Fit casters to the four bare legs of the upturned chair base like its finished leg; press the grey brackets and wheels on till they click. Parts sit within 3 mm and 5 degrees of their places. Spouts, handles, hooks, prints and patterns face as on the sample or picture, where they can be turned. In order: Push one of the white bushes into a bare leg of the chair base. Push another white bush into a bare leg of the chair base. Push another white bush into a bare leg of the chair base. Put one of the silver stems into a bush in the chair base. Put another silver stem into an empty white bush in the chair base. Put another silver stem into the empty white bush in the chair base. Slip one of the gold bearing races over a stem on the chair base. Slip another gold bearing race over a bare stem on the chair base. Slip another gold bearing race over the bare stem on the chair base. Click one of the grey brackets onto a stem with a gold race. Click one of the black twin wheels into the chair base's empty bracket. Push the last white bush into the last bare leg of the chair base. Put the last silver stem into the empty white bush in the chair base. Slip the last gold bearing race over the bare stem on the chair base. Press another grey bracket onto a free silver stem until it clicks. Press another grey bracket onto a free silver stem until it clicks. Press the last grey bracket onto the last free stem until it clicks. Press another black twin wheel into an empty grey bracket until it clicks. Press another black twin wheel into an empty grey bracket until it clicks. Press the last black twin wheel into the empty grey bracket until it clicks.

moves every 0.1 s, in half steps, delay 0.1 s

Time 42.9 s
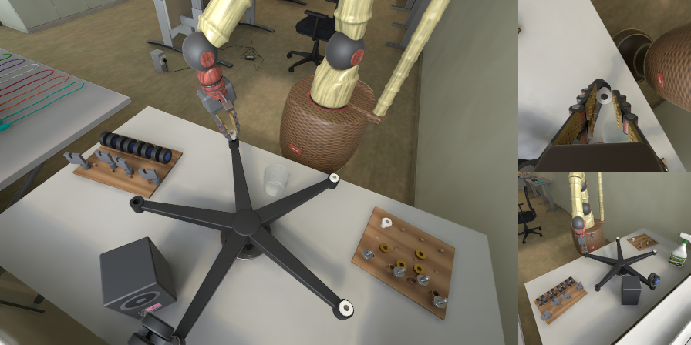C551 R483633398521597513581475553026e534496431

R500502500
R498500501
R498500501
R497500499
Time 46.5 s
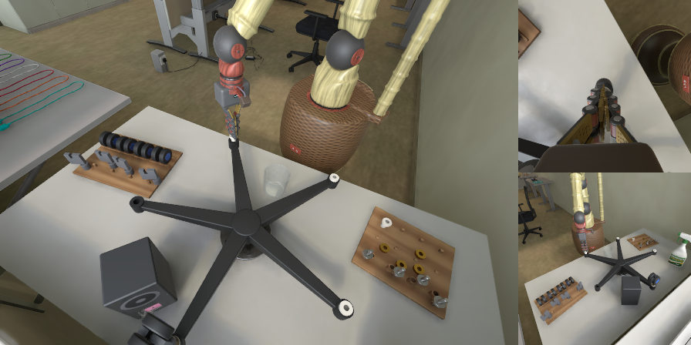C551 R485634399500600500584501554000e547490439

R503524503
R503528503
R503528503
R504528505
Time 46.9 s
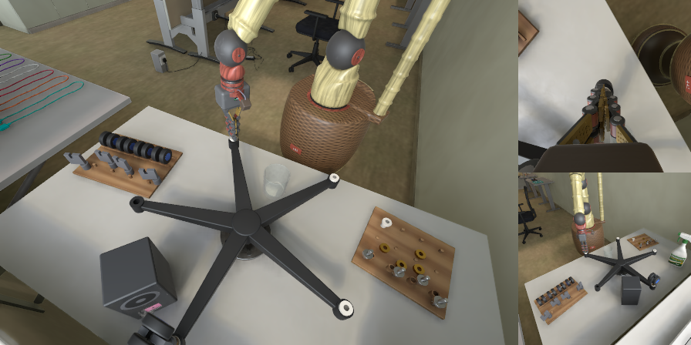C551 R485637399499600500584501554000e545492437

R506526504
R506530506
R508534506
R509538508501500497500
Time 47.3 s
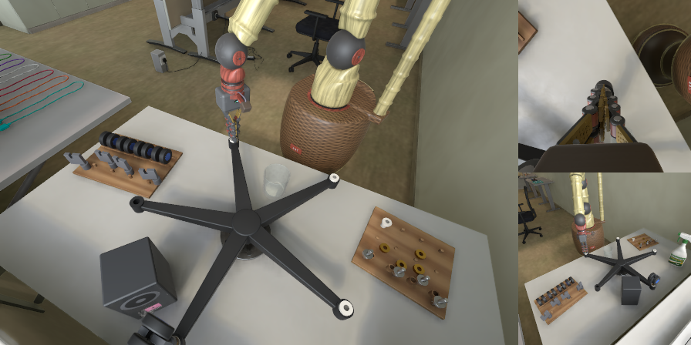C551 R485638399499600499584501554000e545492437

hold
hold
R506508504501500497515
R504482501
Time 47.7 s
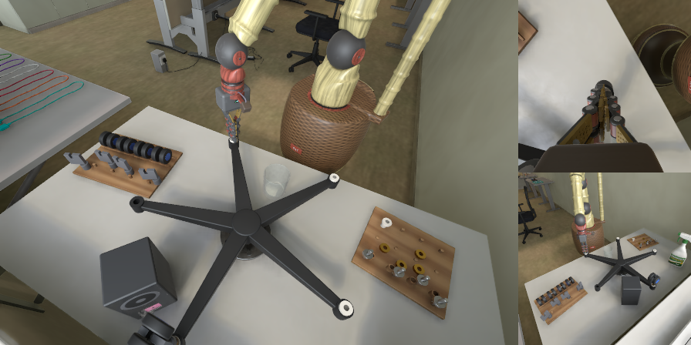C551 R485638399499600500584501554000e545492437

R508470497
R515466493498498501500
R533474480500494500500
R548478461500488500500
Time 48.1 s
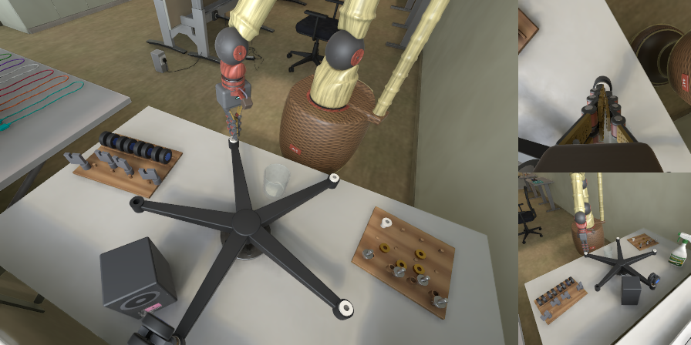C551 R488633397500600500583500556006e549490439

R566484440500484500500
R583488428499480498500
R593492420499478498500
R597494417497478499500
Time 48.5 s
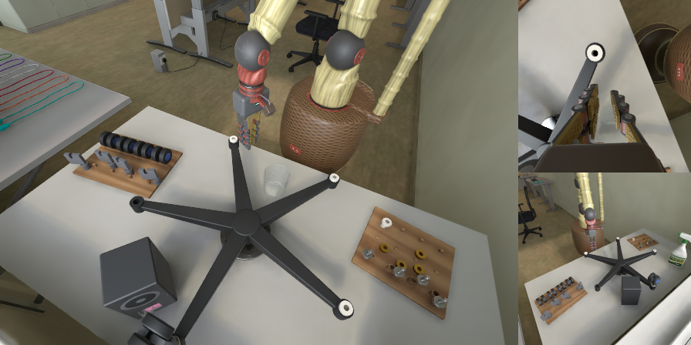C551 R503631383500600501575500566021e556488436

R596498415497478499500
R596498415499476498500
R596500415499476498500
R596502415497478499500
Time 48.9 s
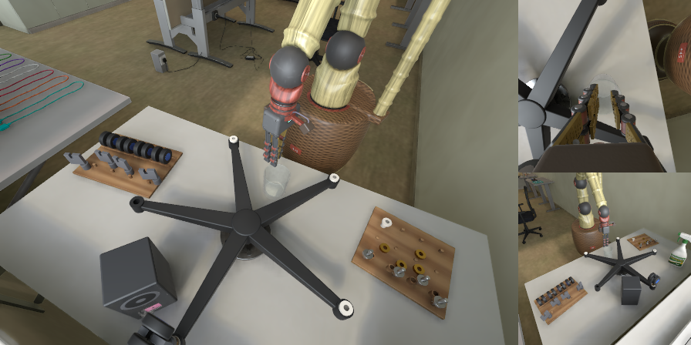C551 R523631365499600501563500577021e562489429

R597504417497478497500
R598504416497476497500
R598504414497476497500
R596506415497478499500
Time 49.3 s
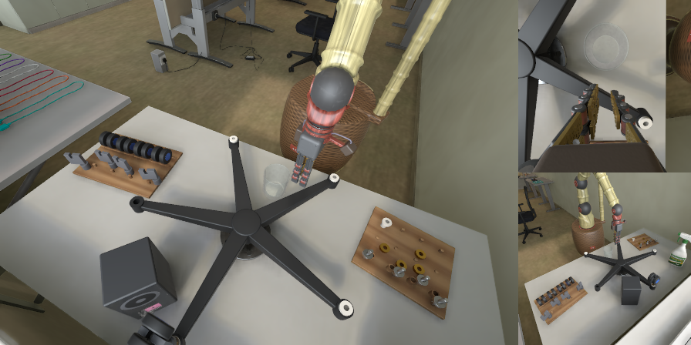C551 R543632347499600500550500586021e566491420

R596506415499478498500
R596506415499476498500
R596508415497476497500
R596510415497478497500
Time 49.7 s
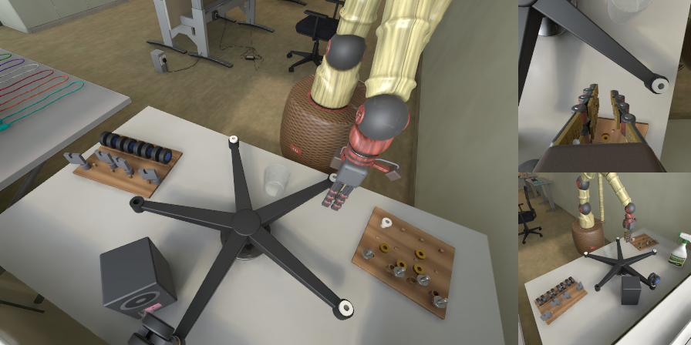C551 R563634330499600501536500593021e572496408

R597512417497478499500
R596516415499476498500
R594520416499476498500
R592520416497478499500
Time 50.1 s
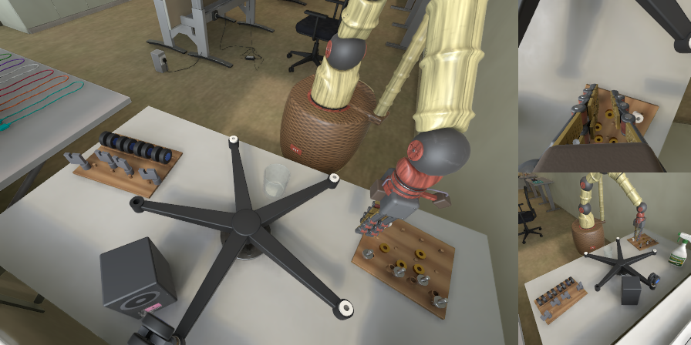C551 R584638310499600501519499598021e580503394

R590522421497480499500
R584524430497480497500
R565526442497484497500
R547526459497488499500
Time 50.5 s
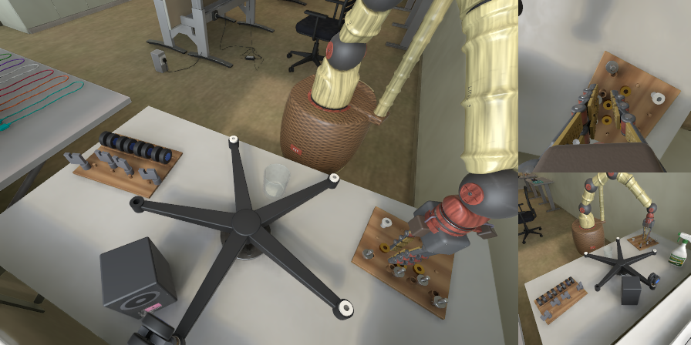C551 R599643298500600501507499600021e588513383

R524522477
R511514490497496499500
R502506499
hold
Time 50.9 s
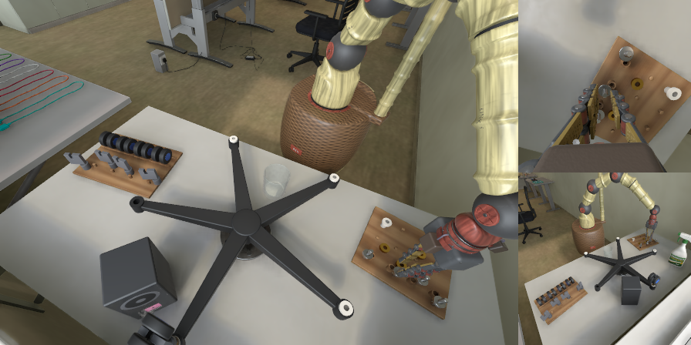C551 R602647294500600500504500600021e590516380

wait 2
R499496503
hold
R497494503
hold
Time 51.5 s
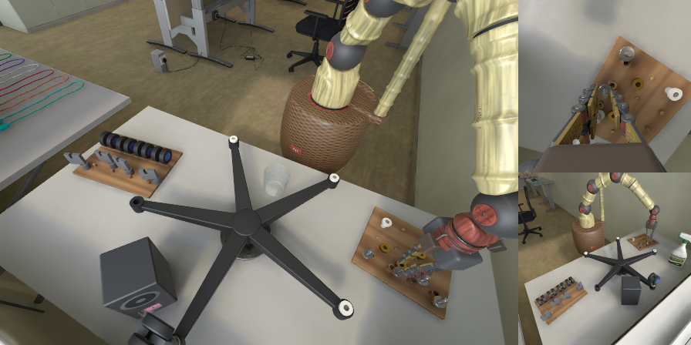C551 R602647294500600500504500600021e590516380

hold
hold
R501504504
R501512504
R501526504
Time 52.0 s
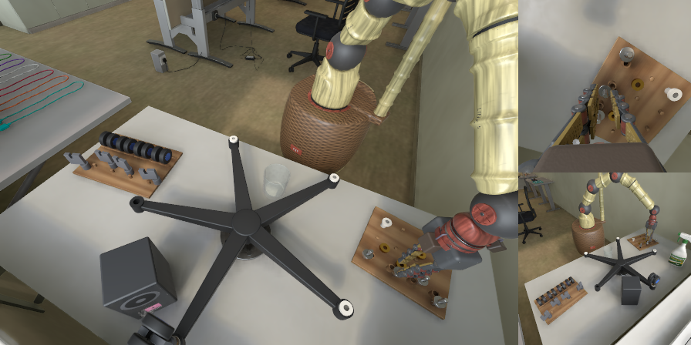C551 R602648294500600500504500600021e590517379

R501534502
R499530504
R499516504
hold
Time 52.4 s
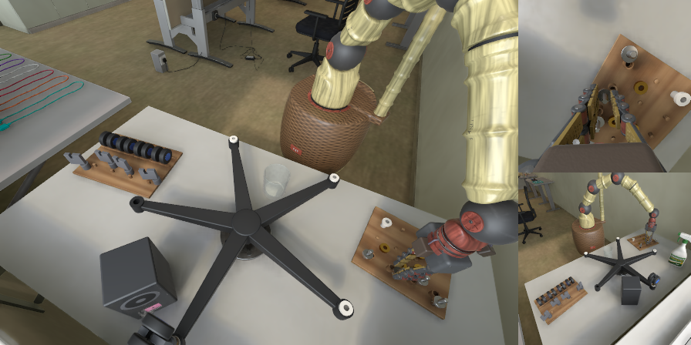C551 R602654294500600500504500600021e590520377

hold
hold
R501496502500500500479
hold
hold
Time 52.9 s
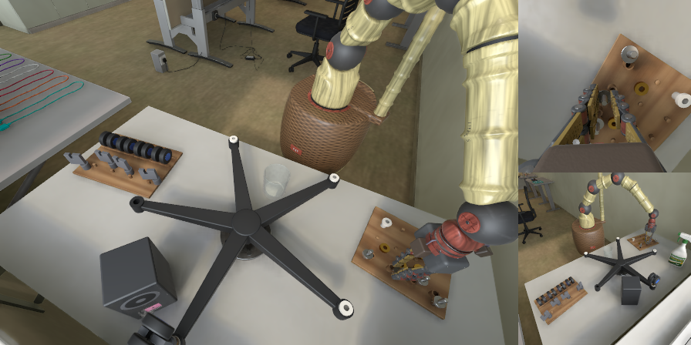C551 R602655294500600500504500600021e590520377

hold
hold
hold
hold
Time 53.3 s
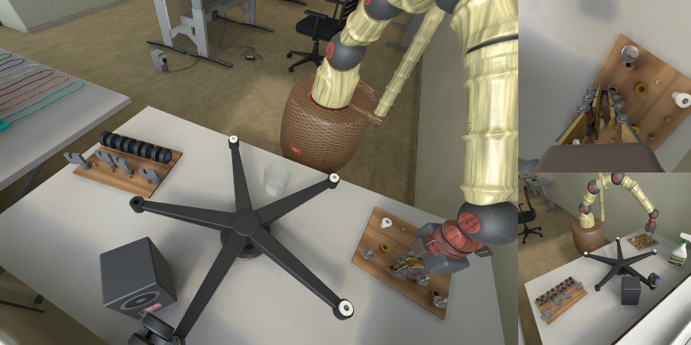C551 R602655295500600500504500600011e590520377

hold
hold
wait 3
R499470503
R499444503
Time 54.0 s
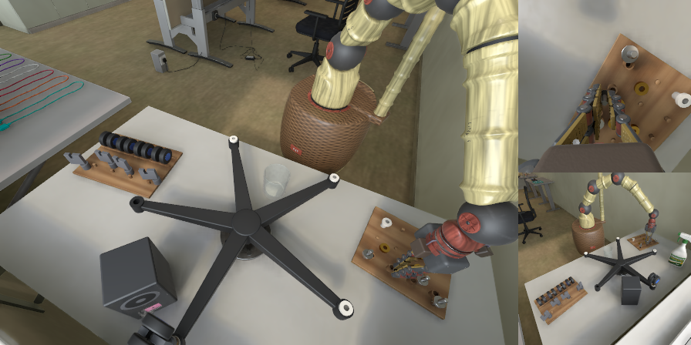C551 R602655295500600500504500600010e590520377

R499436503
R497452509
R487456523
R475446540
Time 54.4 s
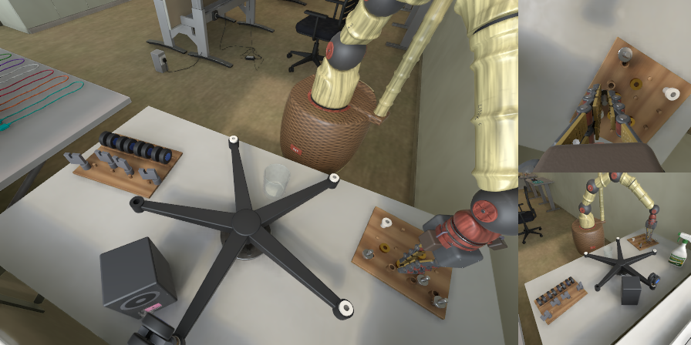C551 R602644295500600500504500600010e589513382

R462440568
R448442589
R438450605
R434458611
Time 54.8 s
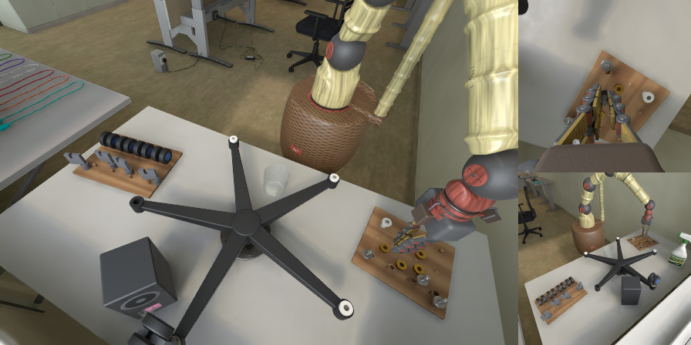C551 R593633309500600499504501600010e584501398

R433464613
R433466615
R431468616
R431472616
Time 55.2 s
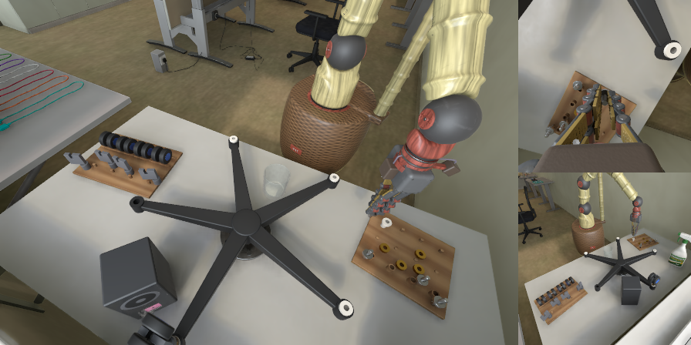C551 R579626332501600499504501600010e578491418

R434480611
R440488603
R450500584
R464508561
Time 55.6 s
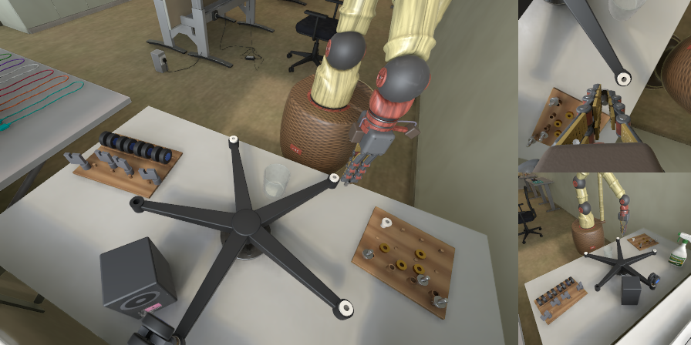C551 R567624353501600499504501600010e576486434

R480514534
R491512516
R496506508
R499500504
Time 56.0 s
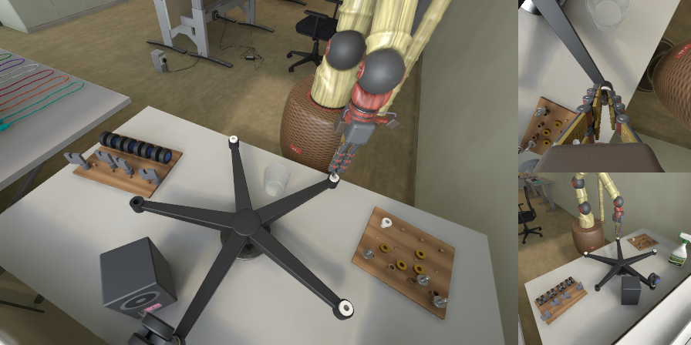C551 R563627359500600500504500600010e575486435

hold
hold
hold
hold
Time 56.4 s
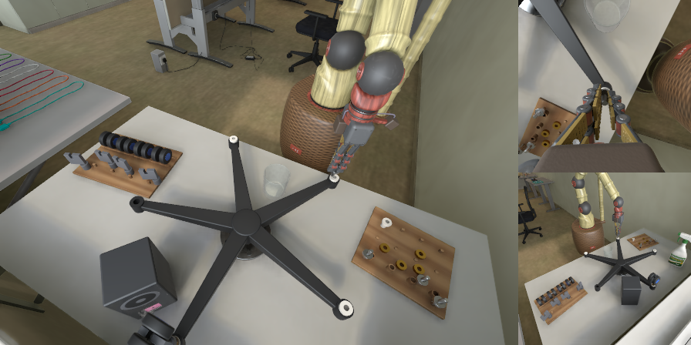C551 R563627360500600500504500600010e575486435

hold
hold
R501498502
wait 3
R505496503
R511498502
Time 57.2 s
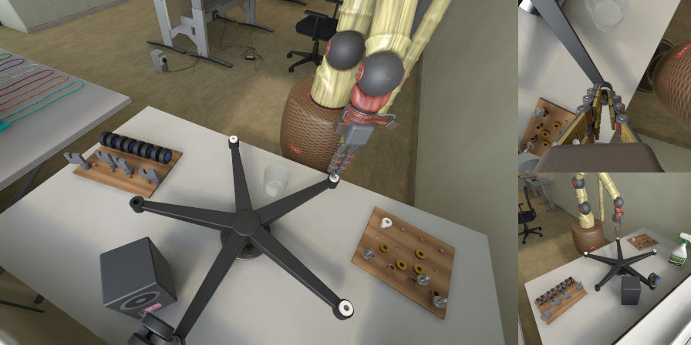C551 R563627359500600500504500600010e575486435

R511500502
R509502503
R505504503
R501504504
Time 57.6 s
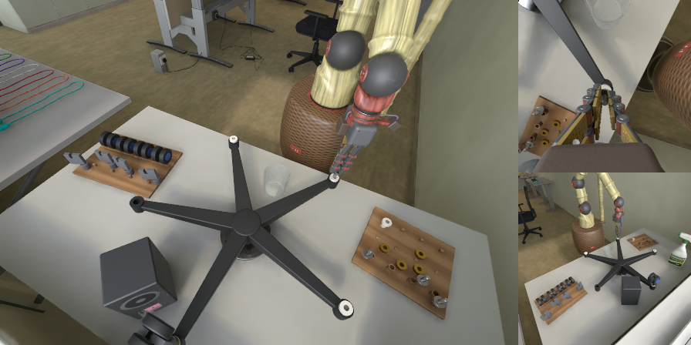C551 R565628359500600500504500600010e575486434

R499506503
R499508503
R499512504
R500516506
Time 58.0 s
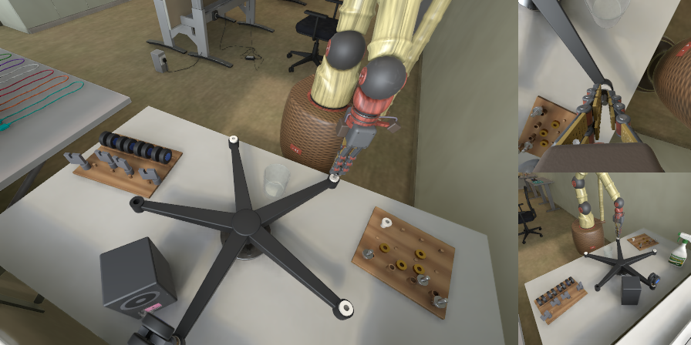C551 R565629359500600500504500600010e575487433

R500516506
hold
hold
hold
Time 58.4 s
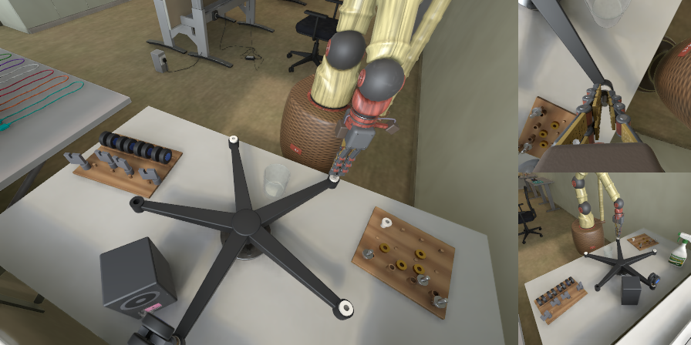C551 R565630359500600500504500600010e575487433

R502514506
R502522506
R500528506
R500530506
R500530506
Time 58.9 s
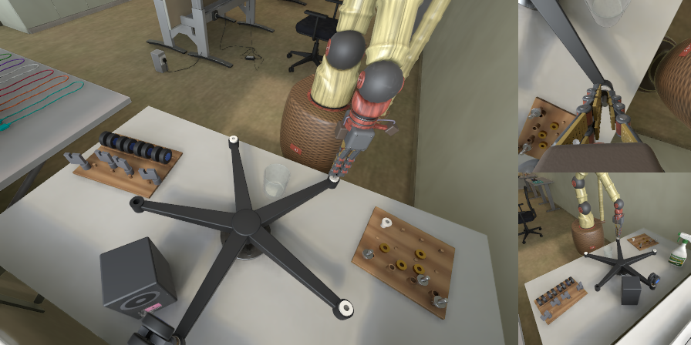C551 R565632359500600499504501600010e575488431

R501530508
R501528508
R501524510
R501520510
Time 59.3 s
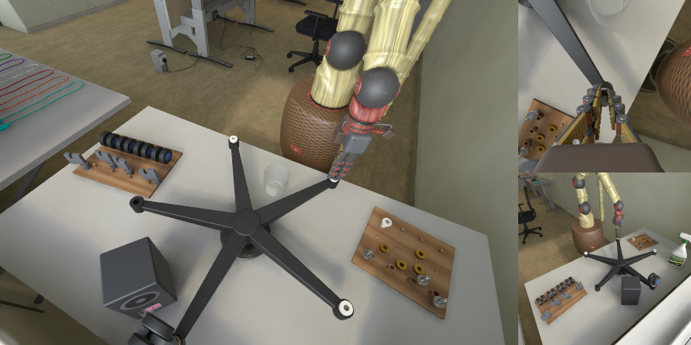C551 R565635359500600499504501600010e575489429

hold
hold
R502508506502500499510
R501498504502500499508
R501498502
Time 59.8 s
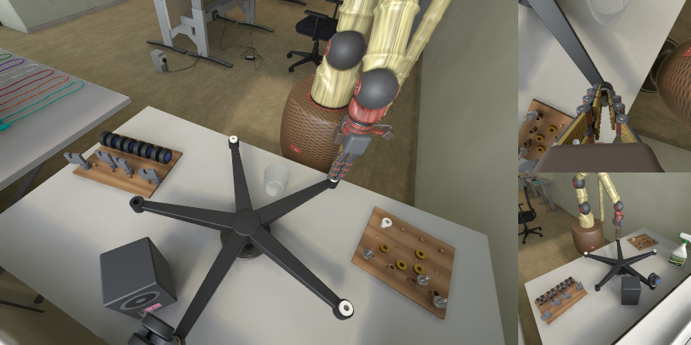C551 R565635359500600500504500600010e575489429

hold
hold
hold
R501498504
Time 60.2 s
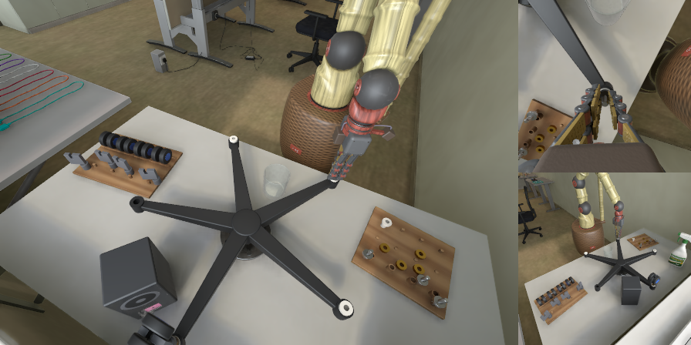C551 R565635359500600500504500600018e575489429

hold
hold
hold
hold
R499484503500500500503
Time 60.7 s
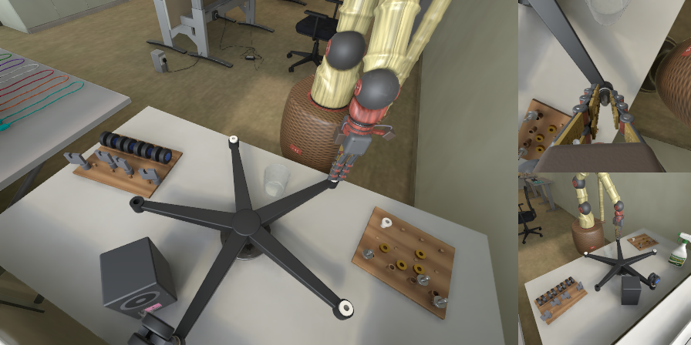C551 R565635359500600500504500600018e575489429

R499468503
R499452503
R501448504
R503458497
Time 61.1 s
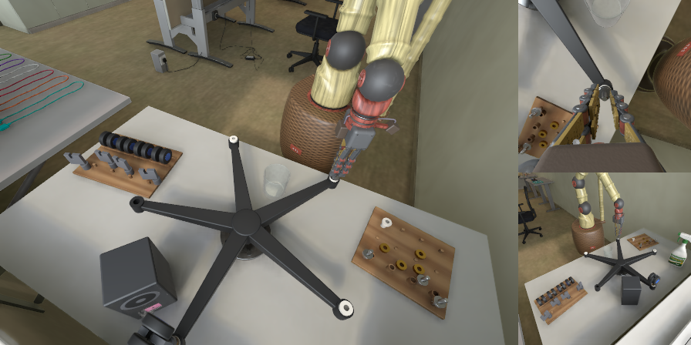C551 R565627360500600500504500600021e575486435

R507472489
R521484474
R533490455
R552498434500498500500
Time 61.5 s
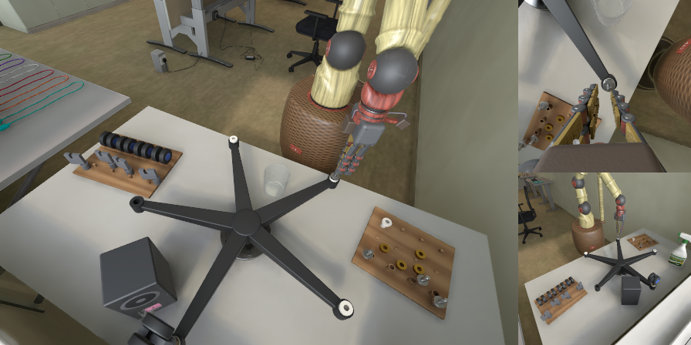C551 R569624354500600500504500600021e576486433

R563506418500496500500
R570514407
R573520404497496499500
R572524402497496499500
